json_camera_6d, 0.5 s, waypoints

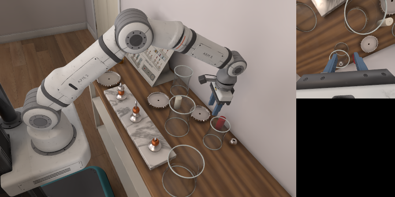R 269 38 921, -10 71 70, -8 -71 70, 46. Base. Camera 865, 6 -71 -70
{"arm": {"position": [0.269, 0.038, 0.921], "rotation": [-0.992, -0.017, -0.124, -0.075, -0.708, 0.702], "gripper": 0.046}, "base": [0.000, 0.000, 0.000]}

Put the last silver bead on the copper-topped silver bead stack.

{"arm": {"position": [0.311, 0.080, 0.929], "rotation": [-0.984, 0.075, -0.164, -0.169, -0.699, 0.695], "gripper": 0.046}, "base": [0.000, 0.000, 0.000]}
